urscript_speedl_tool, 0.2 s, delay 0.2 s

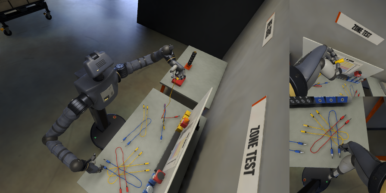R -230 1174 180, 10 77 63, 56 48 -67, 96, tips 15 -12 123, 21 106 124, 4 106 125, -13 107 122, -28 104 102. L 284 639 588, -15 46 -88, -99 0 17, 1, tips 17 -35 106, 19 -56 107, 6 -45 63, -10 -43 56, -22 -42 51. Base. Camera 1311, 9 82 57, 99 -11 0

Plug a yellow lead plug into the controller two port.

speedl(in_tool([0.000, 0.000, 0.000, 0.00, 0.00, 0.00]), a=5) # right
rq_move(0) # right
set_thumb([0.000, 0.000, 0.000]) # right
set_index([0.000, 0.000, 0.000]) # right
set_middle([0.000, 0.000, 0.000]) # right
set_ring([0.000, 0.000, 0.000]) # right
set_little([0.000, 0.000, 0.000]) # right
speedl(in_tool([0.190, 0.032, -0.080, -0.37, 0.22, 0.16]), a=5) # left
rq_move(255) # left
set_thumb([0.000, 0.000, 0.000]) # left
set_index([0.000, 0.000, 0.000]) # left
set_middle([0.000, 0.000, 0.000]) # left
set_ring([0.000, 0.000, 0.000]) # left
set_little([0.000, 0.000, 0.000]) # left
set_base([0.000, 0.000, 0.00])
